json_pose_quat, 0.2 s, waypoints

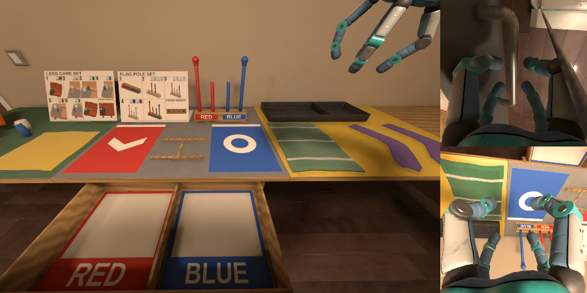R 476 -256 1210, 28 5 -96, 59 78 22, 61, tips 0 -37 123, 38 0 123, 0 37 123, -37 0 123. L 173 182 739, 29 0 -96, -67 -71 -21, 40, tips 0 26 123, 27 0 122, 0 -27 123, -25 0 123. Base. Head 0 36. Camera 164 0 1238, 81 0 -59, 0 -100 0
{"right": {"position": [0.476, -0.256, 1.210], "rotation": [0.127, 0.325, 0.934, 0.072], "gripper": 0.061, "thumb": [0.000, -0.037, 0.123], "index": [0.038, 0.000, 0.123], "middle": [0.000, 0.037, 0.123], "ring": [-0.037, 0.000, 0.123]}, "left": {"position": [0.173, 0.182, 0.739], "rotation": [0.056, -0.915, 0.376, -0.136], "gripper": 0.040, "thumb": [0.000, 0.026, 0.123], "index": [0.027, 0.000, 0.122], "middle": [0.000, -0.027, 0.123], "ring": [-0.025, 0.000, 0.123]}, "base": [0.000, 0.000, 0.000], "head": [0.000, 0.629]}

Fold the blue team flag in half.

{"right": {"position": [0.504, -0.246, 1.195], "rotation": [0.148, 0.453, 0.869, 0.132], "gripper": 0.062, "middle": [0.000, 0.038, 0.123], "ring": [-0.038, 0.000, 0.123]}, "left": {"position": [0.163, 0.183, 0.776], "rotation": [0.057, -0.915, 0.376, -0.136], "gripper": 0.041, "thumb": [0.000, 0.027, 0.123], "middle": [0.000, -0.027, 0.124], "ring": [-0.027, 0.000, 0.123]}}
